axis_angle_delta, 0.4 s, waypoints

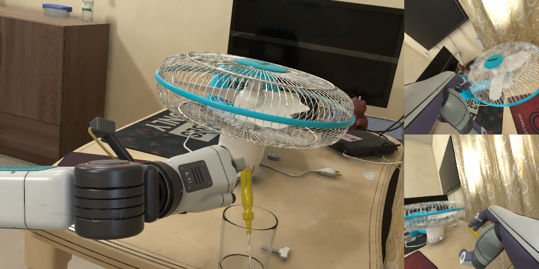R 558 -506 145, 41 78 -48, 89 -22 40, 50, tips 15 15 122, 24 80 123, 7 80 123, -9 31 78, -18 32 70. L 604 -63 382, 0 0 -100, -100 0 0, 93, tips 15 10 122, 21 -103 119, 4 -105 123, -13 -106 119, -28 -102 98. Camera 267 -1095 402, 41 86 -29, 91 -40 12

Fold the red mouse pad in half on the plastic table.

right position: -1.4 6.0 -1.9; rotation: -0.72 -0.09 0.69 21.1; gripper: 5.5; thumb: 0.0 -0.3 0.0; index: 0.0 0.2 0.0; middle: 0.0 0.3 0.0; ring: 0.0 -0.1 -0.1; little: 0.0 0.0 0.0
left position: 0.0 0.0 0.0
